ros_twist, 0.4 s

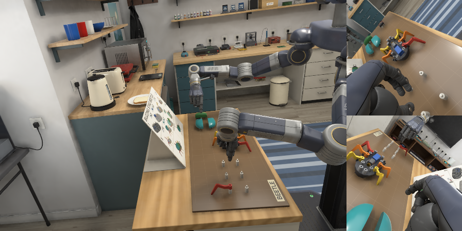R 598 -202 941, 0 25 -97, 0 97 25, 62, tips 15 -6 124, 15 99 125, 6 44 74, -10 40 66, -22 39 59. L 513 237 928, 7 -1 -100, 20 98 1, 18, tips 14 -30 124, 24 -63 125, 6 -63 126, -10 -40 66, -21 -39 59. Base. Camera 643 1007 1480, 8 -90 -42, -99 -4 -12

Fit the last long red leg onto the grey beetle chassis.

right_twist: {linear: {x: 0.000, y: 0.001, z: 0.000}, angular: {x: 0.00, y: 0.00, z: 0.00}}
right_gripper: {position: 0.062}
right_thumb: {thumb_x: 0.000, thumb_y: 0.000, thumb_z: 0.000}
right_index: {index_x: 0.000, index_y: 0.000, index_z: 0.000}
right_middle: {middle_x: 0.000, middle_y: 0.000, middle_z: 0.000}
right_ring: {ring_x: 0.000, ring_y: 0.000, ring_z: 0.000}
right_little: {little_x: 0.000, little_y: 0.000, little_z: 0.000}
left_twist: {linear: {x: 0.099, y: 0.197, z: 0.004}, angular: {x: -0.06, y: -0.38, z: 0.40}}
left_gripper: {position: 0.018}
left_thumb: {thumb_x: 0.000, thumb_y: 0.000, thumb_z: 0.000}
left_index: {index_x: 0.000, index_y: 0.000, index_z: 0.000}
left_middle: {middle_x: 0.000, middle_y: 0.000, middle_z: 0.000}
left_ring: {ring_x: 0.000, ring_y: 0.000, ring_z: 0.000}
left_little: {little_x: 0.000, little_y: 0.000, little_z: 0.000}
cmd_vel: {linear: {x: 0.000, y: 0.000}, angular: {z: 0.000}}
